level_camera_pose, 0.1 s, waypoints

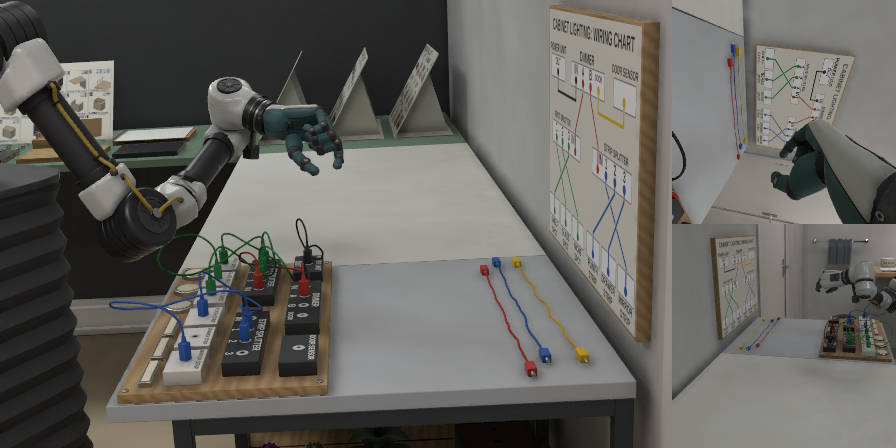R -35 308 1554, 31 51 -80, 95 -16 26, 12, tips 15 28 124, 16 66 125, 6 43 74, -10 40 66, -21 39 60. Base. Camera 1363, -1 25 97, 100 6 0
R491577639531551420595484526012t500500500i500500500m500500500r500500500l500500500 B500500500

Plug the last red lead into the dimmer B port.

R509578623521551417598491520012m500500499
